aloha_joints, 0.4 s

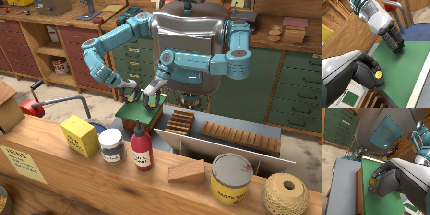R joints 84 39 -74 88 117 -97 -87, 435 -165 119, 0 1 -100, -76 65 1, 27, tips 15 26 124, 24 68 125, 6 68 125. L joints 100 14 -96 114 53 -75 80, 438 -49 119, 0 0 -100, -90 44 0, 27, tips 15 -26 124, 24 -68 125, 6 -68 125. Torso joints 294. Base. Camera 1220 353 835, -69 -32 -64, -37 93 -6
[1.753, 0.251, -1.679, 1.990, 0.932, -1.312, 1.404, 0.28, 0.015, -0.026, 0.124, 0.024, -0.068, 0.125, 0.006, -0.068, 0.125, 1.474, 0.676, -1.284, 1.541, 2.043, -1.691, -1.527, 0.28, 0.015, 0.026, 0.124, 0.024, 0.068, 0.125, 0.006, 0.068, 0.125, 0.294, 0.000, 0.000, 0.000]

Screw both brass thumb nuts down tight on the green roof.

[1.753, 0.214, -1.676, 1.979, 0.924, -1.398, 1.506, 0.06, 0.016, -0.035, 0.123, 0.023, -0.063, 0.124, 0.006, -0.065, 0.124, 1.484, 0.645, -1.292, 1.517, 2.036, -1.746, -1.595, 0.05, 0.016, 0.036, 0.123, 0.023, 0.063, 0.124, 0.006, 0.063, 0.124, 0.294, 0.000, 0.000, 0.000]
